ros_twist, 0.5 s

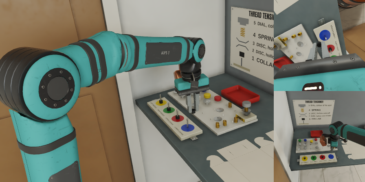R 573 319 92, 1 0 -100, -99 15 -1, 15. Camera 163 -444 600, 24 87 -43, 94 -32 -14

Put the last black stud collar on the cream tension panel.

twist: {linear: {x: -0.021, y: 0.001, z: -0.040}, angular: {x: 0.00, y: 0.00, z: 0.00}}
gripper: {position: 0.009}
